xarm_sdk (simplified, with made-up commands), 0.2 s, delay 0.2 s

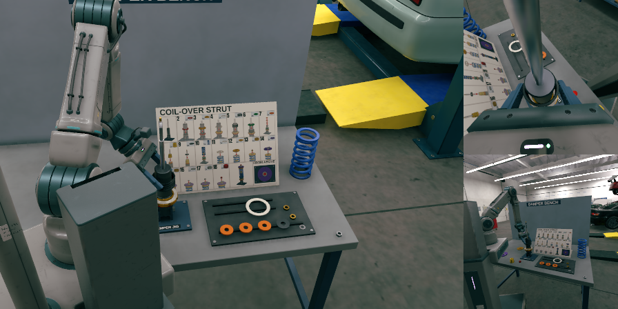R 232 -310 176, -55 -44 -71, -62 78 0, 70. Base. Camera -647 177 1053, 60 -51 -62, -61 -79 6
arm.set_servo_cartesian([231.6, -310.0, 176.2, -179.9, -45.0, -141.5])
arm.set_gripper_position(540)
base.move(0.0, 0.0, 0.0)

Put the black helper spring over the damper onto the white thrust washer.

arm.set_servo_cartesian([231.9, -309.4, 135.8, -179.7, -44.9, -141.4])
arm.set_gripper_position(486)
